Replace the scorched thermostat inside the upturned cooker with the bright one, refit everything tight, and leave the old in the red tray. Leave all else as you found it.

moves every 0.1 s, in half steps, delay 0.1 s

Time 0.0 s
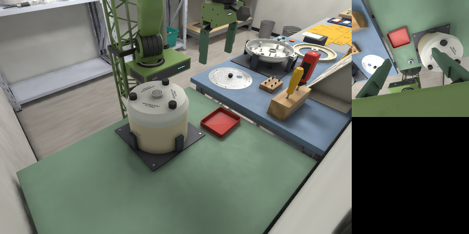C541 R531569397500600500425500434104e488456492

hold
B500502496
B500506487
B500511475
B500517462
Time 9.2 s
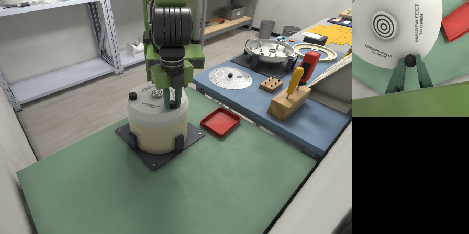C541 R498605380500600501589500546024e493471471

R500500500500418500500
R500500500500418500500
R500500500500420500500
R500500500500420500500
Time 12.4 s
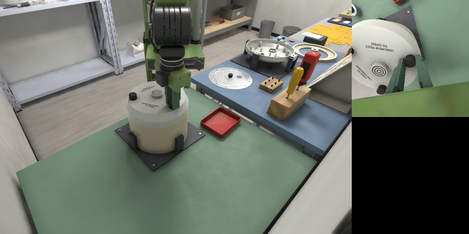C541 R498605380500600500565500424024e493471471

R500500500500418500500
R500500500500424500500
R500500500500454500500
R500500500500484500500
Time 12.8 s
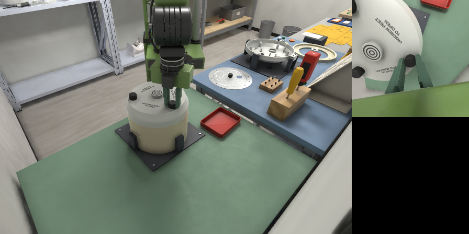C541 R498605380500600500597500474024e493471471

hold
hold
R500500500500512500510
R500500500500528500508
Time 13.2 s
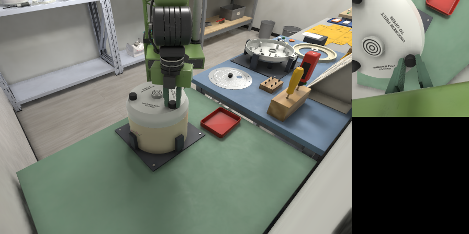C541 R498605380500600500598500481024e493471471

R500498500500552500500
R500498500500572500500
R500500500500580500500
R500500500500582500500
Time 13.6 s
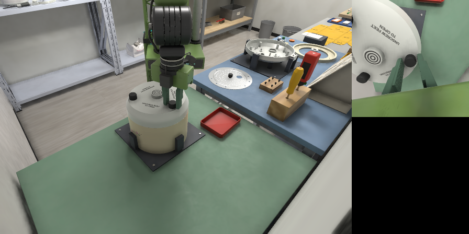C541 R498605380500600500585500447032e493470471

R500500500500582500500
R500500500500582500500
R500500498500582500500
R500500500500582500500
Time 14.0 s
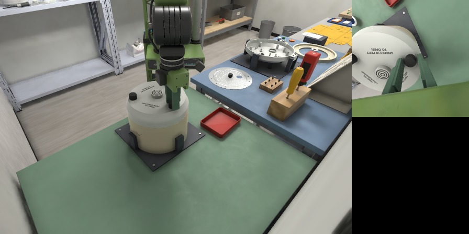C541 R498605380500600500538500408032e493470471

R500500500500582500500
R500500500500582500500
R500500500500582500500
R500500500500582500500
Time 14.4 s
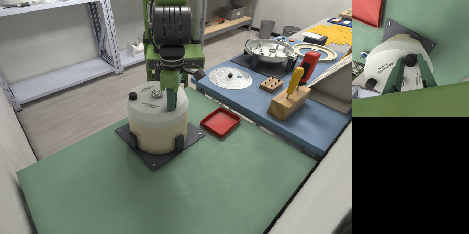C541 R498605380500600500477500403032e493470471

R500500500500582500500
R500500500500582500500
R500500500500582500500
R500500500500582500500
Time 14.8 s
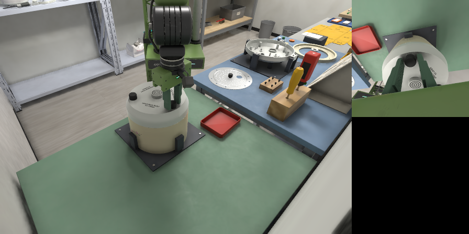C541 R498605380500600500424500435032e493470471

R500500500500582500500
R500500500500582500500
R500500500500582500500
R500500500500582500500
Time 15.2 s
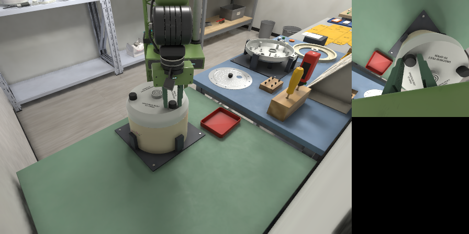C541 R498605380500600500400500491032e494470471

R500500500500582500500
R500500500500582498500
R500500500500582498500
R500500500500582500500
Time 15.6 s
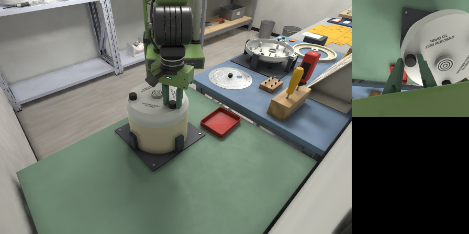C541 R498605380500600500414500551032e493470471

R500500500500582500500
R500500500500582500500
R500500500500582500500
R500502500500582500500
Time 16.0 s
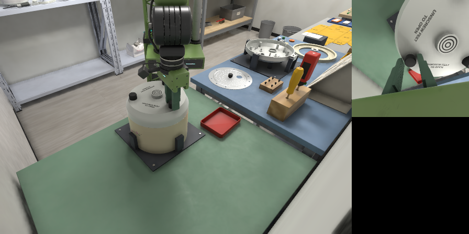C541 R498605380500600500460500592032e493470471

R500500500500582500500
R500500500500582500500
R500500500500582500500
R500500500500582500500
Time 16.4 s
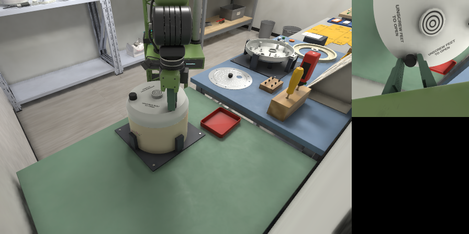C541 R498605380500600500522500598032e493470471

R500500500500582500500
R500500500500582500500
R500500500500582500500
R500500500500580500500
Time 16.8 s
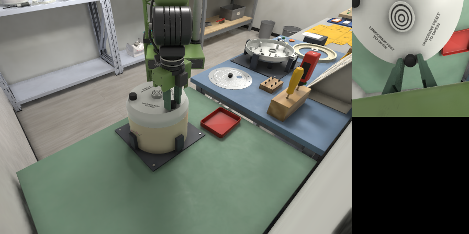C541 R498605380500600500575500566032e493470471

R500500500500560500500
R500500500500528500500
hold
hold
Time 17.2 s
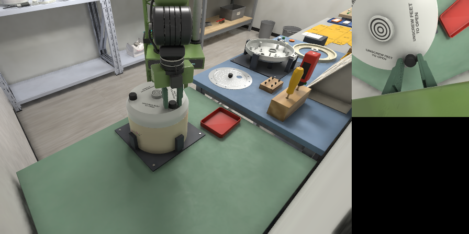C541 R498605380500600500596500529032e493470471

R500500500500498500485
hold
hold
hold
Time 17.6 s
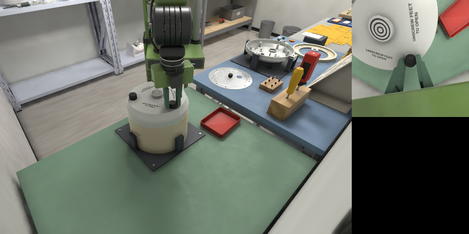C541 R498605380500600500596500530025e493470471

hold
hold
R500500500500492500490
R500500500500462500500
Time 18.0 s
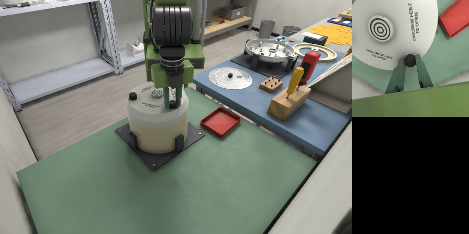C541 R498605380500600500595500530025e493471471

R500500500500434500500
R500500500500422500500
R500500500500420500500
R500500500500418500500
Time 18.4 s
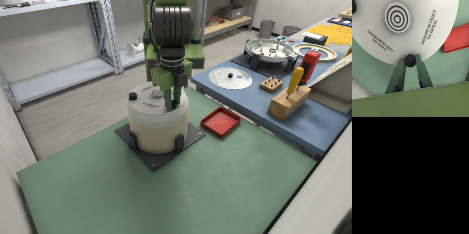C541 R498605380500600500570500572024e493471471

R500500500500418500500
R500500500500418500500
R500500500500420500500
R500500500500420500500
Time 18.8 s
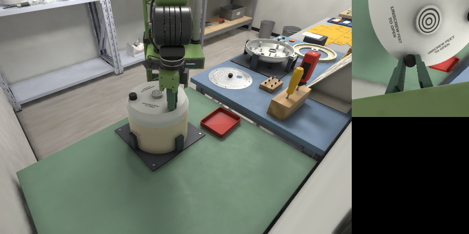C541 R498605380500600500515500599024e493470471

R500500500500418500500
R500500500500418500500
R500500500500420500500
R500500500500420500500
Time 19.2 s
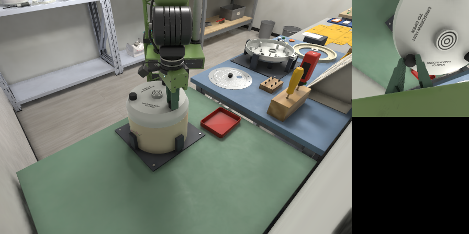C541 R498605380500600500455500589024e493470471

R500500500500418500500
R500500500500418500500
R500500500500418500500
R500500500500418500500
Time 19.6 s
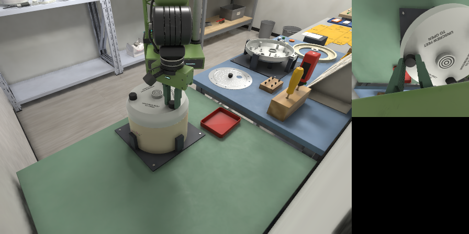C541 R498605380500600500412500547024e493470471

R500500500500420500500
R500500500500420500500
R500500500500418500500
R500500500500418500500
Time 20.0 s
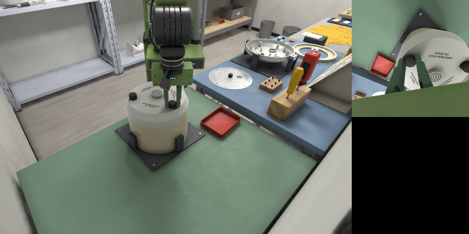C541 R498605380500600500401500487024e493470471

R500500500500420500500
R500500500500420500500
R500500500500418500500
R500500500500418500500
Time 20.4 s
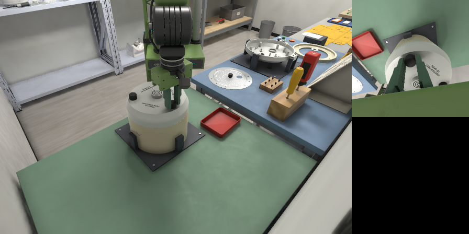C541 R498605380500600500427500432024e493470471

R500500500500418500500
R500500500500418500500
R500500500500420500500
R500500500500420500500
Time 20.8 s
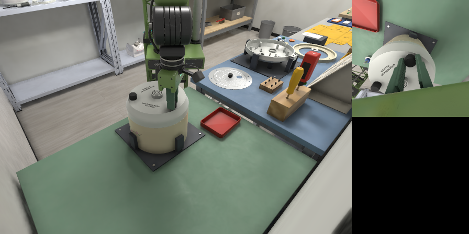C541 R498605380500600500480500402024e493470471

R500500500500418500500
R500500500500418500500
R500500500500420500500
R500500500500420500500
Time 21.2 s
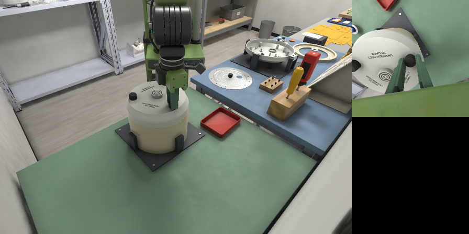C541 R498605380500600500540500408024e493470471

R500500500500418500500
R500500500500418500500
R500500500500418500500
R500500500500420500500
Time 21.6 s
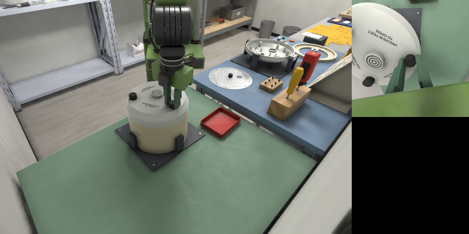C541 R498605380500600500586500449024e493470471

R500500500500440500500
hold
R500500500500494500500
hold
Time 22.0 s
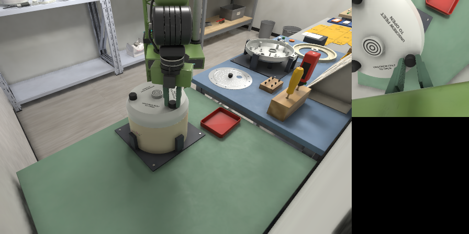C541 R498605380500600500598500481024e493470471

R500500500500500500510
R500500500500508500508
R500500500500520500500
R500498500500540500500
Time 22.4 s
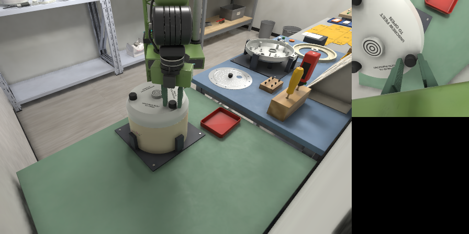C541 R498605380500600500597500477033e493470471

R500498500500564500500
R500500500500578500500
R500500500500582500500
R500500500500582500500
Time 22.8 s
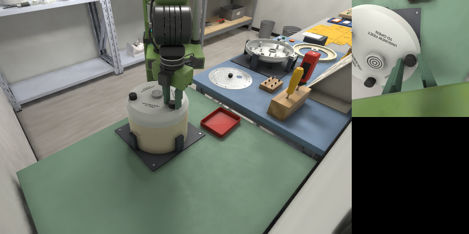C541 R498605380500600500575500434033e493470471

R500500500500582500500
R500500500500582500500
R500500500500582500500
R500500500500582500500
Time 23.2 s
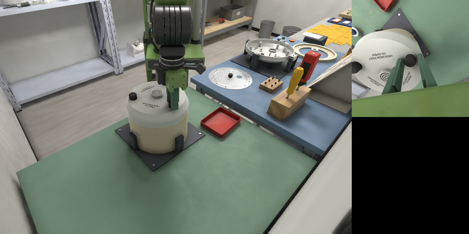C541 R498605380500600500522500402033e493470471

R500500500500582500500
R500500500500582500500
R500500500500582500500
R500502500500582500500
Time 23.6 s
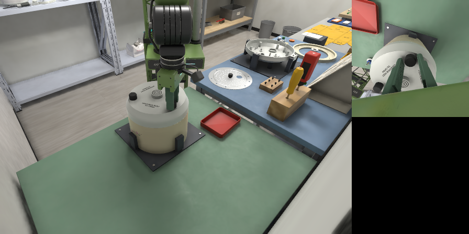C541 R498605380500600500461500408033e493470471

R500500500500582500500
R500500500500582500500
R500500500500582500500
R500500500500582500500
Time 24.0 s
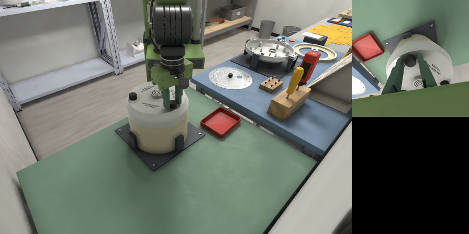C541 R498605380500600500414500449033e494470471

R500500500500582500500
R500500500500582500500
R500500500500582500500
R500500500500582500500
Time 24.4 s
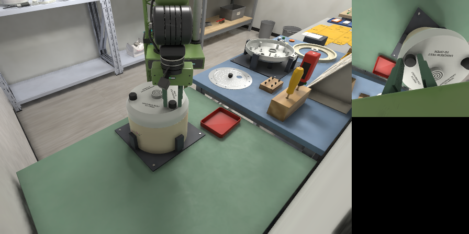C541 R498605380500600500400500508033e494470471

R500500500500582500500
R500500500500582500500
R500500500500582500500
R500500500500582500500
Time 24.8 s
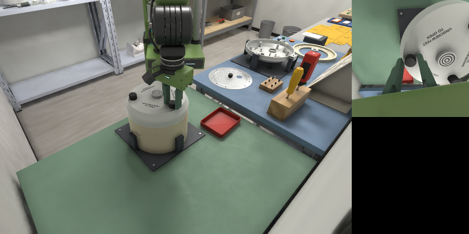C541 R498605380500600500424500565033e494470471

R500500500500582500500
R500500500498582500500
R500500500498582500500
R500500500500582500500
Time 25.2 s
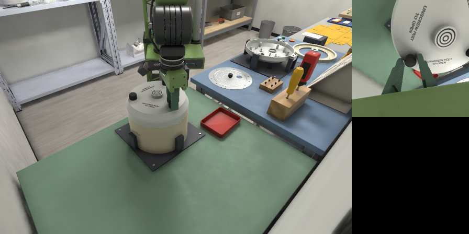C541 R498605380500600500477500597033e494470471

R500500500500582500500
R500500500500582500500
R500500500500582500500
R500500498500582500500
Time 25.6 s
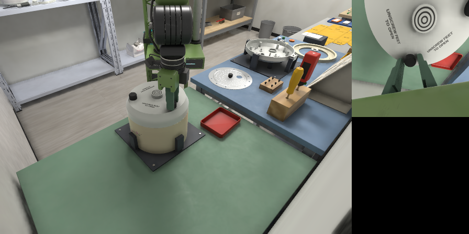C541 R498605380500600500538500592033e494470471

R500500500500582500500
R500500502500582500500
R500500500500582500500
R500500500500572500500
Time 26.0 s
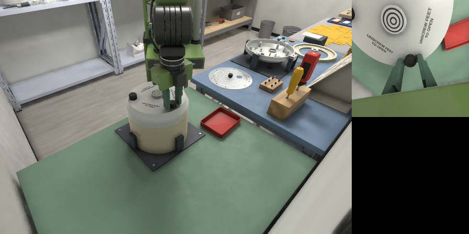C541 R498605380500600500585500553033e494470471

R500500500500540500500
hold
hold
R500500500500500500485
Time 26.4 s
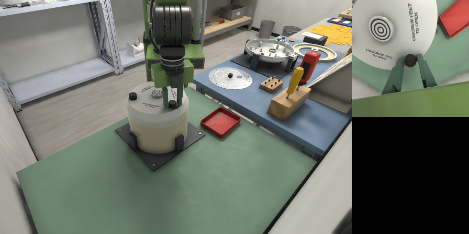C541 R498605380500600500596500529033e494470471

hold
hold
hold
R500500500500498500500
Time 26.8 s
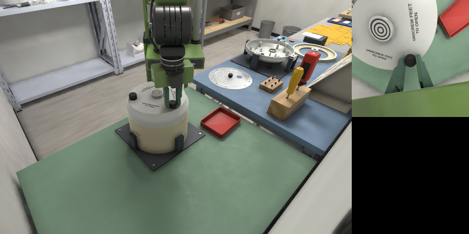C541 R498605380500600500596500529025e494470471

R500500500500474500500
R500500500500442500490
R500500500500424500500
R500500500500420500500
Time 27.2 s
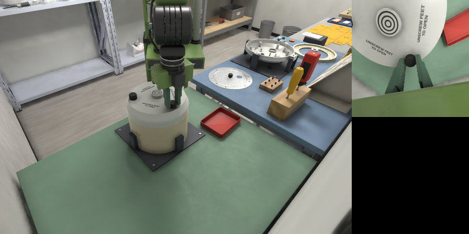C541 R498605380500600500583500555025e494470471

R500500500500420500500
R500500500500418500500
R500500500500418500500
R500500500500420500500
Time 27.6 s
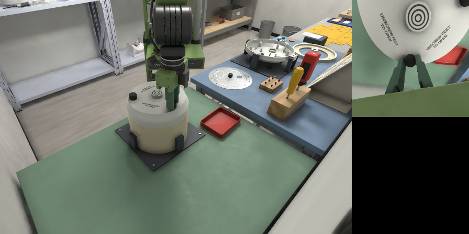C541 R498605380500600500536500593024e494470471

R500500500500420500500
R500500500500418500500
R500500500500418500500
R500500500500418500500
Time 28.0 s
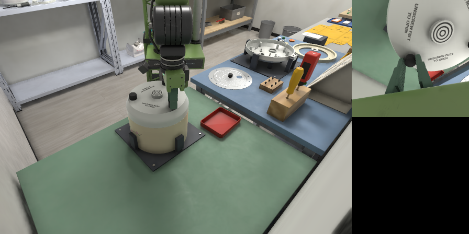C541 R498605380500600500475500597024e494470471

R500500500500420500500
R500500500500420500500
R500500500500418500500
R500500500500418500500
